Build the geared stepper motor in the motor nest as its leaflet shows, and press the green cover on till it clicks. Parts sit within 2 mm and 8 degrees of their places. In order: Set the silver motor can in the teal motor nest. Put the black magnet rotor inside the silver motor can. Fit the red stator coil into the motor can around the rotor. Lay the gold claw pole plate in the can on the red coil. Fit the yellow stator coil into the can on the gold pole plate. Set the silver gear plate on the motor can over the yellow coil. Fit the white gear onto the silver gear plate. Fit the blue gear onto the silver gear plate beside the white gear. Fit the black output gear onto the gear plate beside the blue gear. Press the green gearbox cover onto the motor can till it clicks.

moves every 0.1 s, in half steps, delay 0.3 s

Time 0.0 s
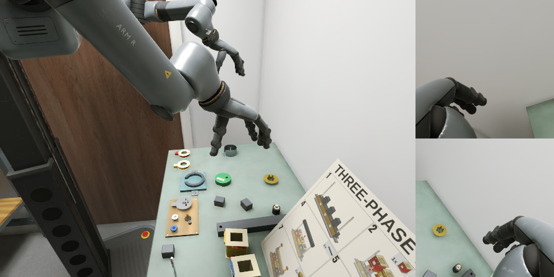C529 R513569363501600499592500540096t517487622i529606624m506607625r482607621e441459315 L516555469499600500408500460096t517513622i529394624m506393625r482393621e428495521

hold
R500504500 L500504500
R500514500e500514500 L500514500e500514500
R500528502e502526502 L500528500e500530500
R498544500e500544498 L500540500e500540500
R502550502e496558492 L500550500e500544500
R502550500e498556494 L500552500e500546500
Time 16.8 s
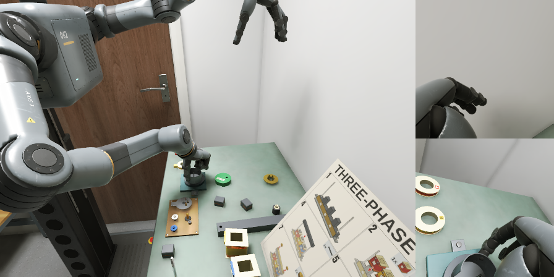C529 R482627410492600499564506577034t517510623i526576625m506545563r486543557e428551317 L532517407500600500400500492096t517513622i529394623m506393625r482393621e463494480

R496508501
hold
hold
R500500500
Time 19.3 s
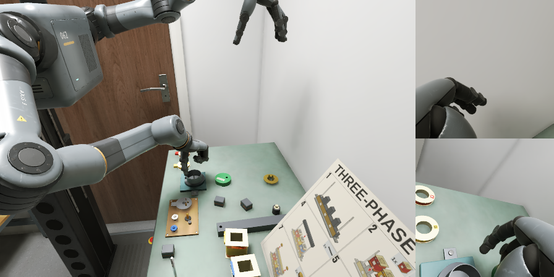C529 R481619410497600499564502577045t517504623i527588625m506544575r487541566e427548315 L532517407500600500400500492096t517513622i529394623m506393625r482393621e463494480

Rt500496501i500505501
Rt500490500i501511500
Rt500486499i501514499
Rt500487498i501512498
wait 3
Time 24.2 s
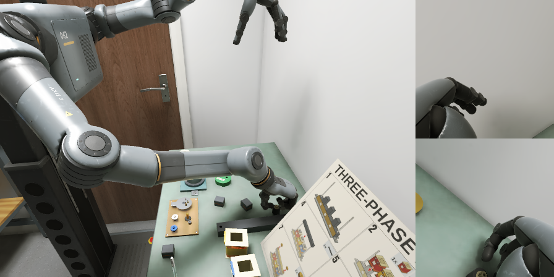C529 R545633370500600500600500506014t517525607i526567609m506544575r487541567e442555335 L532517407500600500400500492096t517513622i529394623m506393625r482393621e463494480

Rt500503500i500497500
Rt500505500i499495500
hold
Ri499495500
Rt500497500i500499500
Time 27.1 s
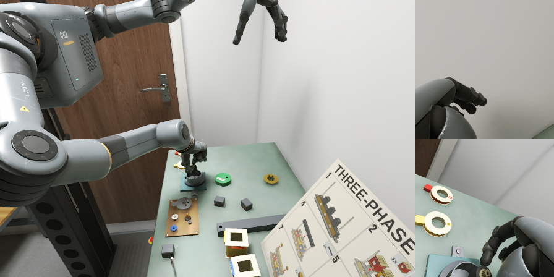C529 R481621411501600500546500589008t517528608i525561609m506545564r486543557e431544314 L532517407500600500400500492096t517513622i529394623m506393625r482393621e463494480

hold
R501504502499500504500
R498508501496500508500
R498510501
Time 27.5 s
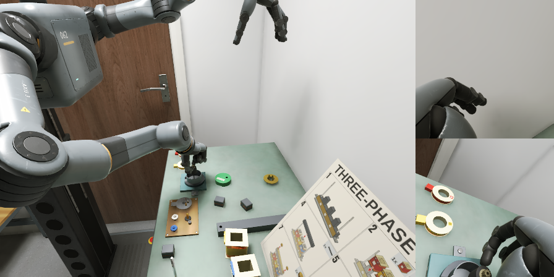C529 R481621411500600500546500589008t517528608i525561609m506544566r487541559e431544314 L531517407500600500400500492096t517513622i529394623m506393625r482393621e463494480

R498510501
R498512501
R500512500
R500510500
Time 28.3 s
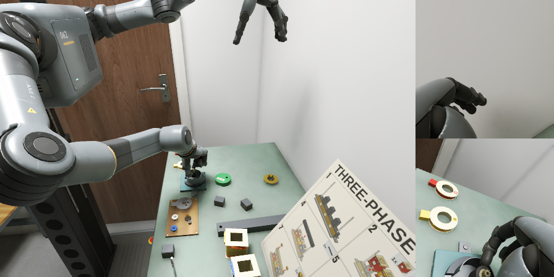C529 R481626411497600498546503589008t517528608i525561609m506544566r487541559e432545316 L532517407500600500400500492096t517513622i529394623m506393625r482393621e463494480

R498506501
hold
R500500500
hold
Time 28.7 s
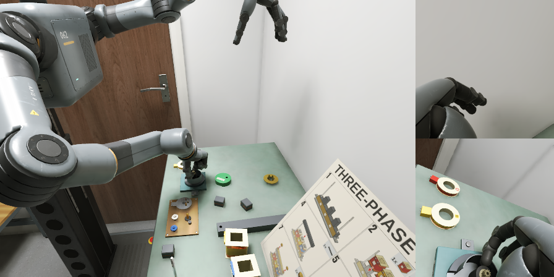C529 R481628411497600498546503589008t517528608i525561609m506544566r487541559e432546317 L532517407500600500400500492096t517513622i529394623m506393625r482393621e463494480

Rm500500501
Rt500501499i500499499
Rt500499500i500501500m500500499
Rm500500499
Rt500498500i500502500
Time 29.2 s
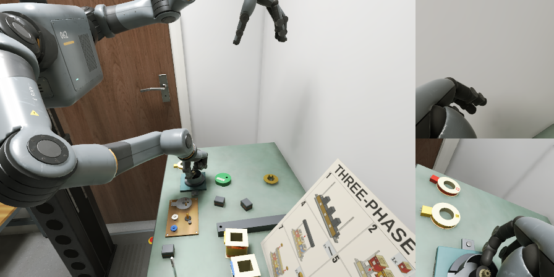C529 R481628411497600498546503589008t517528608i525561609m506544567r487541559e432547317 L532517407500600500400500492096t517513622i529394623m506393625r482393621e463494480

Rt500497500i500505500m500500504r500499503
Rt500498500m500500506r500499505
Rm500500506r500499505
Rm500500505r500500504
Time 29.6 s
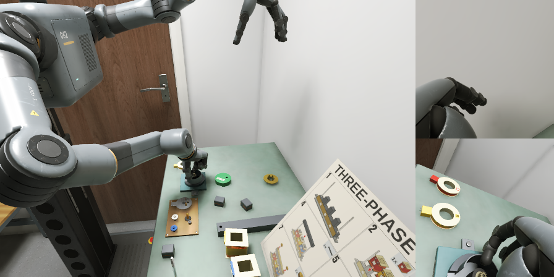C529 R481628411497600498546503589011t517526608i525564609m506544567r487541560e432547317 L532517407500600500400500492096t517513622i529394623m506393625r482393621e463494480

R499486503t500501500
R498468505
R488464527500498500500r500500501
R475474555499496498500
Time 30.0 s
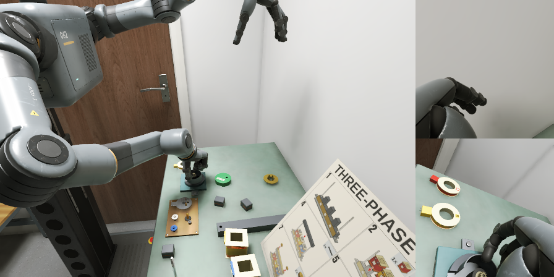C529 R480627411497600498546503589013t517525608i526566609m506544574r487540566e432546317 L532517407500600500400500492096t517513622i529394623m506393625r482393621e463494480

R464486578
R459496588501498497500
R456500594501496497500
R456500594
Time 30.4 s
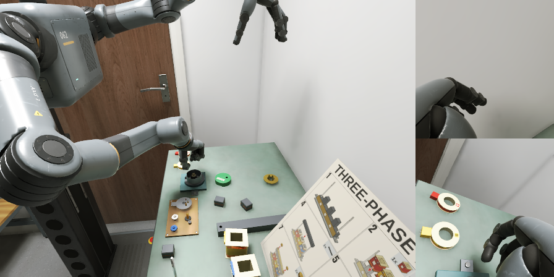C529 R476621422498600498545503590013t517526608i526566609m506544574r487540567e433550321 L532517407500600500400500492096t517513622i529394623m506393625r482393621e463494480

R456500594501496497500e509542569
R458504593e508538571
R460516586501496497500
R464528578
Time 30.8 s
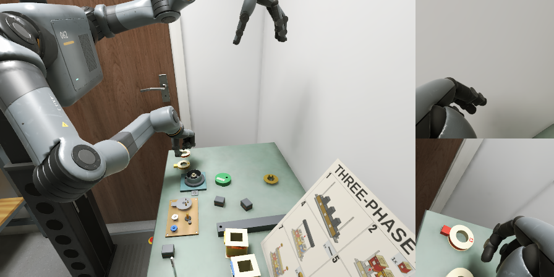C529 R466621443499600499542501591013t517526608i526566609m506544574r487540567e435561335 L532517407500600500400500492096t517513622i529394623m506393625r482393621e463494480

R474538553502498499500
R486542526
R496530506
R500514500
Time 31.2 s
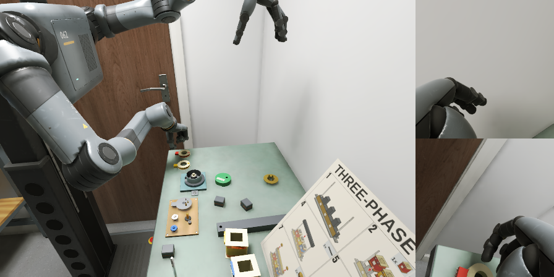C529 R459628460500600499540501592013t517526608i526566609m506544574r487540567e434568349 L531517407500600500400500492096t517513622i529394623m506393625r482393621e463494480

hold
hold
R501514502
R502528506501502502500
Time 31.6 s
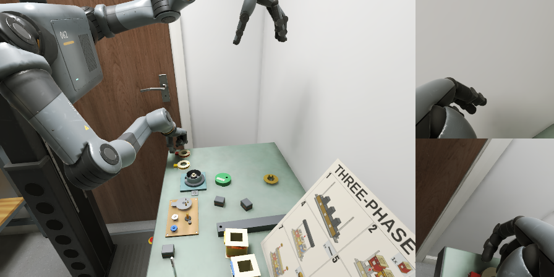C529 R459631460500600500540500592013t517526608i526566609m506544574r487540567e432570351 L532517407500600500400500492096t517513622i529394623m506393625r482393621e463494480

R501532504
R500526500
R500516500
hold
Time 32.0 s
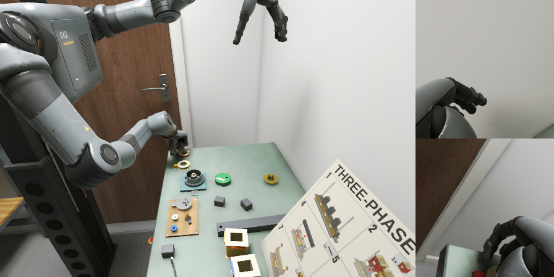C529 R459637461499600500541500591013t517526608i526566609m506544574r487540567e431571353 L532517407500600500400500492096t517513622i529394623m506393625r482393621e463494480

hold
hold
Rt500505500i499495500
hold
Ri499495500
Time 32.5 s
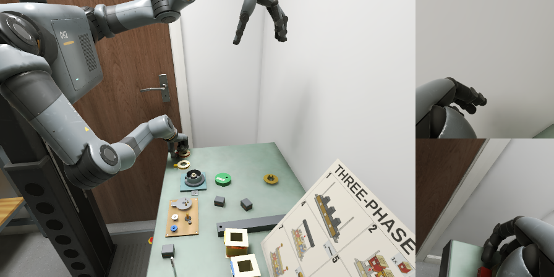C529 R459638461499600500541500591012t517526608i526566609m506544574r487540567e430571353 L532517407500600500400500492096t517513622i529394623m506393625r482393621e463494480

Ri499495500
Ri499495500
Rt500497500i500499500
Rt501502498i500497498m500500499r500500499
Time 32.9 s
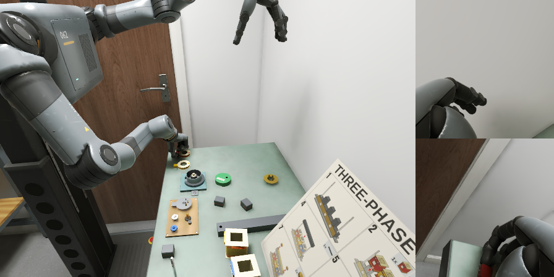C529 R459638461499600500541500591005t517531608i525560609m506544574r487540567e430571353 L532517407500600500400500492096t517513622i529394623m506393625r482393621e463494480

Rt502507496i500494496m500500497r500500497
Rt502511495i500491495
Rm500500497r500500497
R499488498500498500500t501511496i499490495m500500497r500500497
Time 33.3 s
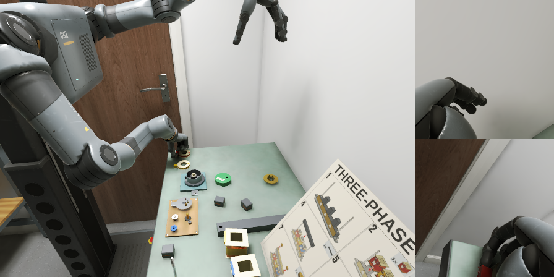C529 R459638461499600500541500591004t517531607i525558608m506544573r487540565e430571353 L532517407500600500400500492096t517513622i529394623m506393625r482393621e463494480

R499464498m500500497r500500497
R502442489500496500500i499489494m500500497r500500497
R508428468500492500500m500500497r500500497
R514430444500488500500e537452436
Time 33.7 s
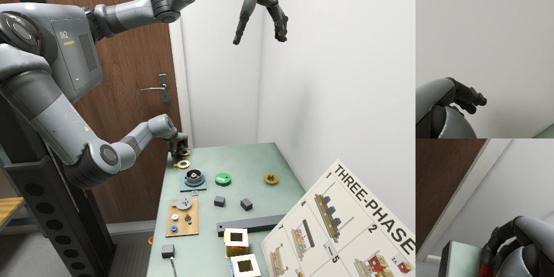C529 R459633460499600500540500592003t516532607i525558609m506544569r487540561e432570352 L532517407500600500400500492096t517513622i529394623m506393625r482393621e463494480

R521448421500486500500m500500497r500501498
R525468407501486502500
R527484402499488503500
R528494399498488501500m500501498r500501499
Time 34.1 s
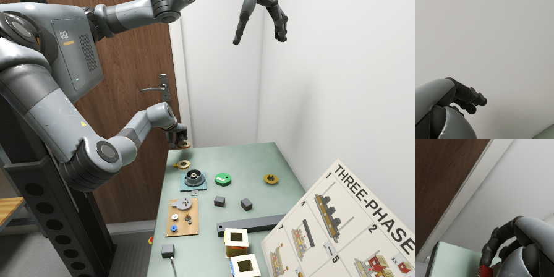C529 R462621449500600500533500595003t516532607i525558609m506544566r487541558e438561339 L532517407500600500400500492096t517513622i529394623m506393625r482393621e463494480

R528498399500486500500
R526500404501486502500
R524504409501488502500
R519514428498492501500
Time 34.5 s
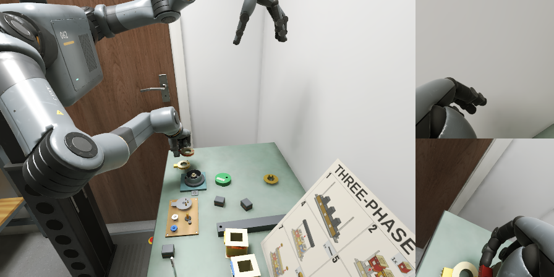C529 R468618427500600500523500597003t516532607i525558609m506545563r487542557e438546321 L532517407500600500400500492096t517513622i529394623m506393625r482393621e463494480

R512524460498494501500
R505524483
hold
R500502500
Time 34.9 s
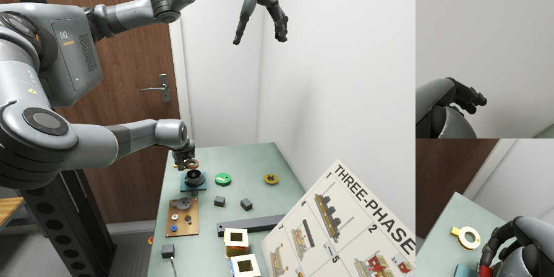C529 R472622411499600501516500599004t516532607i525558609m506545563r487542557e438535314 L532517407500600500400500492096t517513622i529394623m506393625r482393621e463494480

hold
hold
R499502498504504505500
R501506497508510510500
R501510497505510509500
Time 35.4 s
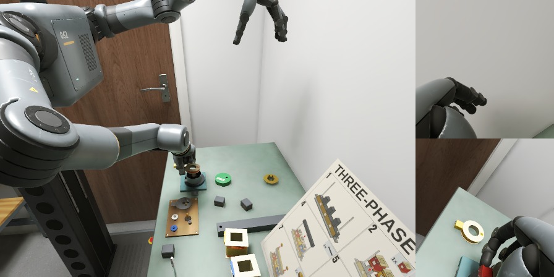C529 R472623411499600500516500599004t516532607i525558609m506545563r487542557e438535314 L532517407500600500400500492096t517513622i529394623m506393625r482393621e463494480

R499510498505506507500
hold
R500502500
hold
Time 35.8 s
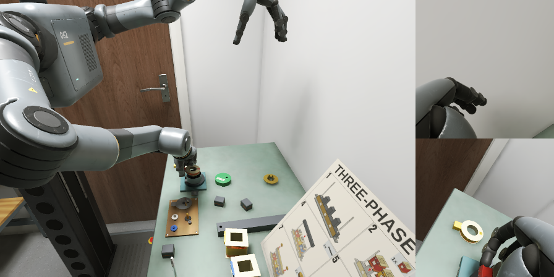C529 R472624411493600504521497598004t516532607i525558609m506545563r487542557e437535314 L532517407500600500400500492096t517513622i529394623m506393625r482393621e463494480

hold
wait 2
R500502500
R500506500
R500508500
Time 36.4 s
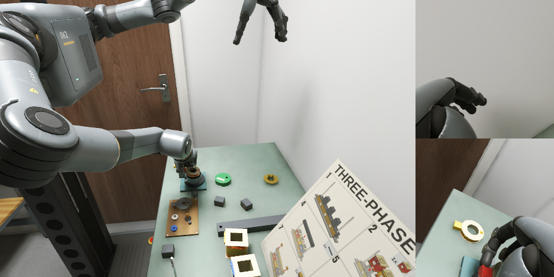C529 R472625411492600505522496598004t516532607i525558609m506545563r487542557e438535314 L532517407500600500400500492096t517513622i529394623m506393625r482393621e463494480

R502504499
R504502501
R504504501500500494500t503510497i499488493r500501499
R500506500500500489500
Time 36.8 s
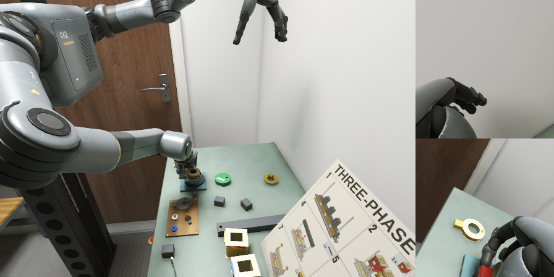C529 R472626411492600505522496598004t516532607i525558609m506545563r487542557e438536315 L532517407500600500400500492096t517513622i529394623m506393625r482393621e463494480

R496506499502500487500
R496506499501500485500
R496506499500500487500
R498506501500500489500
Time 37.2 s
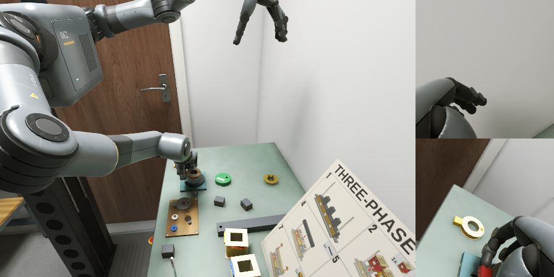C529 R473628411499600506521495598004t517531607i525558609m506545563r486543556e435539314 L532517407500600500400500492096t517513622i529394623m506393625r482393621e463494480

R498510501
R500512500
R500512500
R498510501
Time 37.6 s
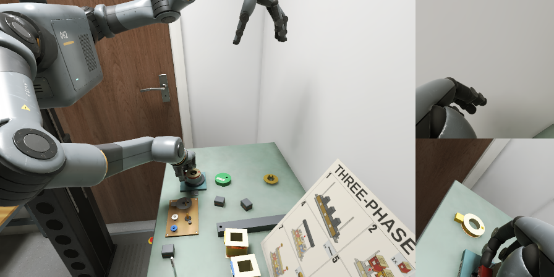C529 R472629411506600506521493598004t517531607i525558609m506545563r486543556e430543313 L532517407500600500400500492096t517513622i529394623m506393625r482393621e463494480

R498510501
R500510500
R500506500499500498500
hold
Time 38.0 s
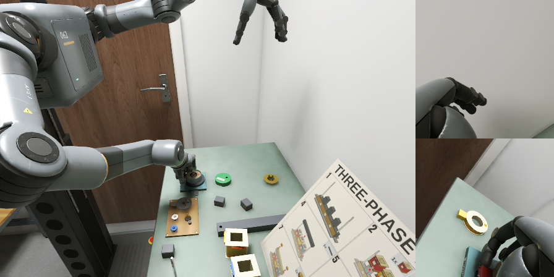C529 R472632411506600506521493598004t517531607i525558609m506545563r486543556e430544314 L532517407500600500400500492096t517513622i529394623m506393625r482393621e463494480

hold
Rt502507497i499492495
Rt501502499i500497498
Rt500499500i500501500
Rt500499500i500502500
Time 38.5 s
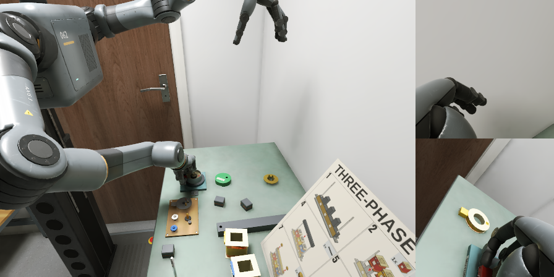C529 R472633411507600506521493598004t517531607i525558609m506545563r486543556e430545314 L532517407500600500400500492096t517513622i529394623m506393625r482393621e463494480

Rt500498500i500502500
Rt500497500i500502500
Rt500495500i500506500m500499502r500499502
Rt501498500m500499507r500498506
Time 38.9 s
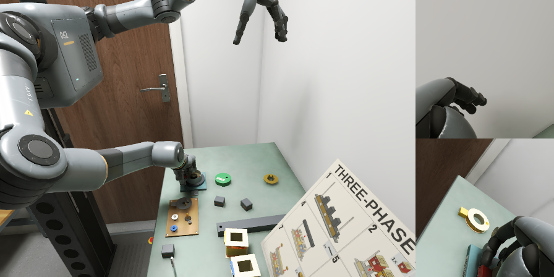C529 R472633411507600506521493598006t516530608i525560609m506545563r486543556e430545314 L532517407500600500400500492096t517513622i529394623m506393625r482393621e463494480

Rt501500500m500499508r500497506
Ri500501500m500499507r500498506
R500496500t500501500m500500505r500500505
R497478499r500500504
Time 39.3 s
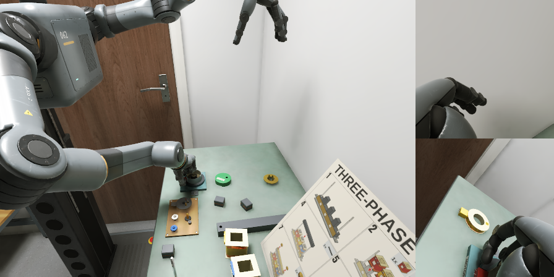C529 R472633411507600506521493598012t517526607i526565609m506544568r487541560e430545314 L532517407500600500400500492096t517513622i529394623m506393625r482393621e463494480

R499458498m500501502
R509452497501506502500
R525458498499512503500m500500501
R556470497499518503500
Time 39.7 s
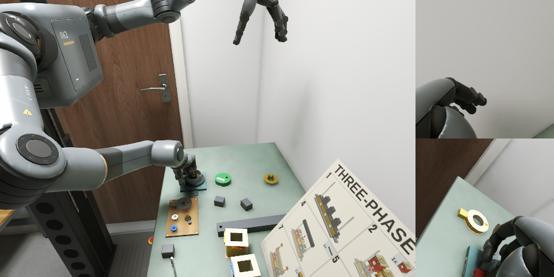C529 R472628410507600506521493598011t517527607i526566609m506544574r487540566e430542313 L532517407500600500400500492096t517513622i529394623m506393625r482393621e463494480

R584484498499522503500
R599494497499526503500e536502525
R601498497499528503500e536506530
R601498497499526503500e533512533
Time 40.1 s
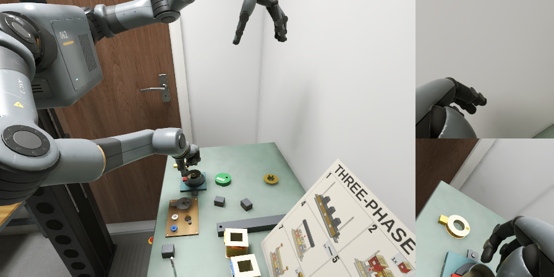C529 R483621410506600504533494594011t517527608i526566609m506544575r487540566e433540313 L531517407500600500400500492096t517513622i529394623m506393625r482393621e463494480

R601500497499526503500e532516538
R601500497498528501500e533514541
R602498496498528501500e535512545
R602500496499526503500
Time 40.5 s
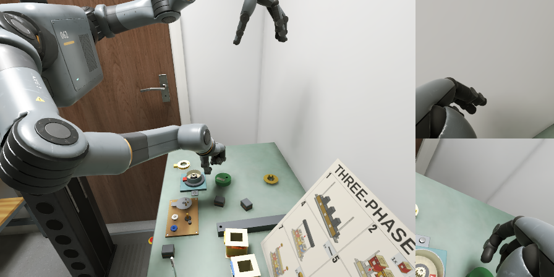C529 R503621409504600503550496587011t517527608i526566609m506544575r487540566e441542321 L532517407500600500400500492096t517513622i529394623m506393625r482393621e463494480

R602500496499526503500
R602498496498528501500
R599500497498528501500
R592508498498526501500
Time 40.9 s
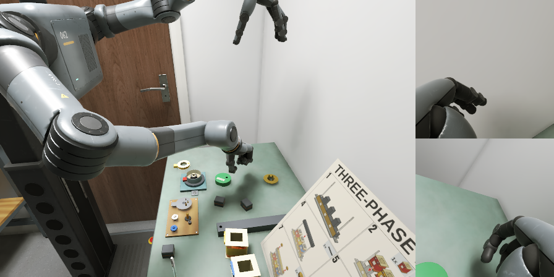C529 R525621408502600502566498575011t517527608i526566609m506544575r487540566e449544332 L532517407500600500400500492096t517513622i529394623m506393625r482393621e463494480

R580518498498522501500
R548528498497514499500
R521532499497508499500
hold
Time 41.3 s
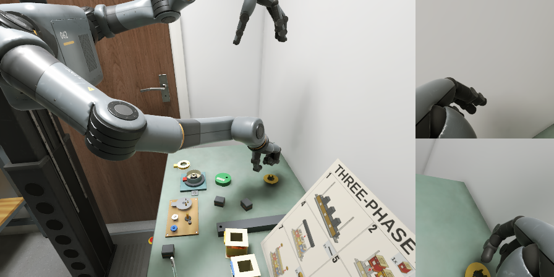C529 R548623407499600501581500558011t517527608i526566609m506544575r487540566e457545348 L532517407500600500400500492096t517513622i529394623m506393625r482393621e463494480

R499504498
hold
hold
R501516504502502499500t500497500i500503500
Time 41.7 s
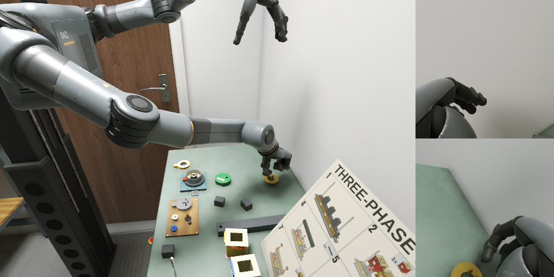C529 R551627407499600500583501555011t517527607i526566609m506544575r487540566e458546353 L532517407500600500400500492096t517513622i529394623m506393625r482393621e463494480

R500532506503504501500t500496500i500504500
R499534504
R501526502500502500500
R500516500
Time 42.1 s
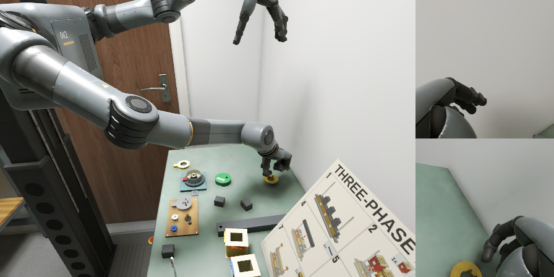C529 R550631407499600501584500554014t517525607i526568609m506544575r487540566e458548356 L532517407500600500400500492096t517513622i529394623m506393625r482393621e463494480

hold
hold
hold
Rt500505500i499495500
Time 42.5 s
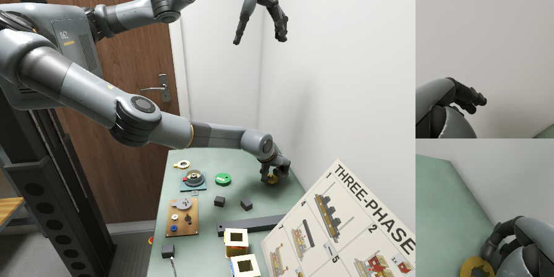C529 R550635407499600501585501553017t517523607i526570609m506544575r487540566e457549360 L532517407500600500400500492096t517513622i529394623m506393625r482393621e463494480

hold
Ri499495500
Ri499494500
Rt500498500i500498499
Rt501501499i500497498m500500498r500500499
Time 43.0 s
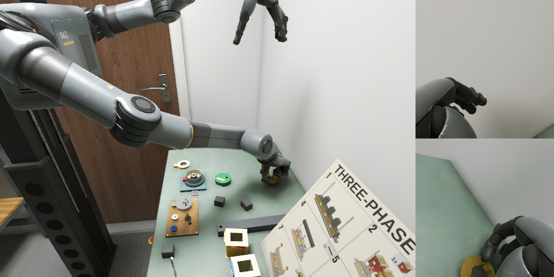C529 R550635407499600501585501553011t517527608i526565609m506544575r487540566e457549360 L532517407500600500400500492096t517513622i529394623m506393625r482393621e463494480

R498488501m500500497r500500497
R496464501500498500500t501504499i500497499m500500497
R479444501500494500500t500504499i499496499m500500497r500500497e497482436
R449436501500490500500t500505498i499495498m500500497r500500497e486482410
R420442500500490500500t500506498i499494498m500500497r500500497e468490403
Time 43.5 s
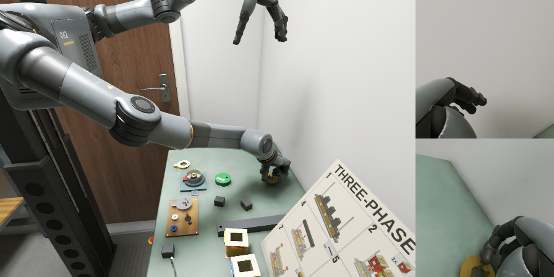C529 R550632408499600501584501554010t517527608i525563609m506544573r487540565e457548356 L532517407500600500400500492096t517513622i529394623m506393625r482393621e463494480

R401460502502488499500t501507497i499493497m500500497r500500497e459496413
R392476506503488501500m500500497r500500497
R389488505501488502500
R389494505500486500500t502506498m500500497r500501498
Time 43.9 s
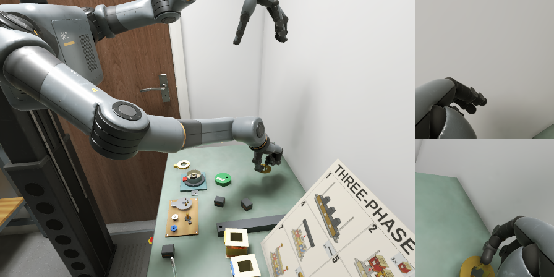C529 R538620408500600500581500559010t516527608i525563609m506544569r487540561e451545336 L532517407500600500400500492096t517513622i529394623m506393625r482393621e463494480

R389500505501486502500
R387500505501488502500
R387500505500488500500t501507497m500501498r500501499
R391502504500488500500
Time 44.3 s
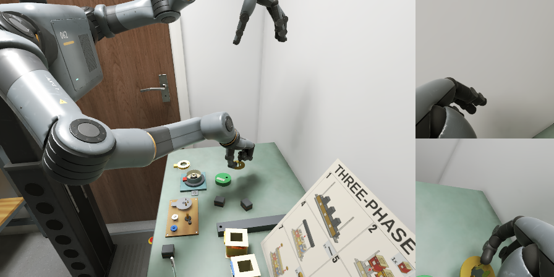C529 R511617409501600500574499568010t517527608i525563609m506544565r487541558e440547324 L532517407500600500400500492096t517513622i529394623m506393625r482393621e463494480

R398506504501488502500e458498470
R421514504501490502500
R454528503500492500500
R479528501
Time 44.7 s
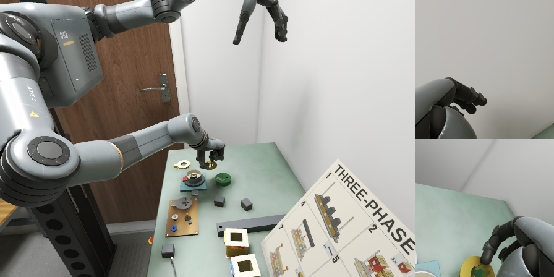C529 R490617410501600500568499573010t516527608i525563609m506545563r487542557e429548316 L531517407500600500400500492096t517513622i529394623m506393625r482393621e463494480

R494514500499498503500
hold
hold
hold
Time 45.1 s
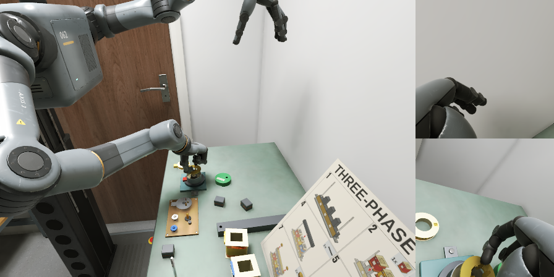C529 R481622410501600500565499576010t516527608i525563609m506545563r487542557e425550315 L532517407500600500400500492096t517513622i529394623m506393625r482393621e463494480

R500502500500502500500
R500506500501506502500
R499510498501508502500
R497512499501508502500
